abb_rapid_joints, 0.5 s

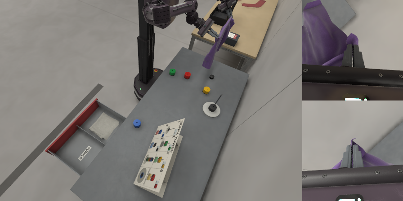R joints 128 44 -110 134 -72 -48 42, 539 -133 1259, 95 3 -31, -20 -71 -68, 2. L joints 137 44 -111 118 -73 -3 118, 541 158 1254, 64 0 -76, 54 71 45, 2. Torso joints 814. Base. Camera 658 -1172 1937, -27 46 -85, 84 54 3
T_ROB_R: MoveAbsJ [127.7,43.8,-110.3,134.4,-71.9,-48.2,41.6], vmax, fine, tool0;
T_ROB_R: g_MoveTo 2.4;
T_ROB_L: MoveAbsJ [136.5,43.5,-110.5,118.2,-73.3,-3.5,118.4], vmax, fine, tool0;
T_ROB_L: g_MoveTo 2.0;
Set_torso [813.8];
Set_base [0.0,0.0,0.0];

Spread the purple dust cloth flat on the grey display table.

T_ROB_R: MoveAbsJ [127.7,42.8,-110.2,134.1,-73.6,-48.1,43.5], vmax, fine, tool0;
T_ROB_R: g_MoveTo 3.7;
T_ROB_L: MoveAbsJ [136.5,43.3,-110.4,118.1,-73.8,-3.5,118.9], vmax, fine, tool0;
T_ROB_L: g_MoveTo 3.6;
Set_base [-0.1,-0.1,0.0];
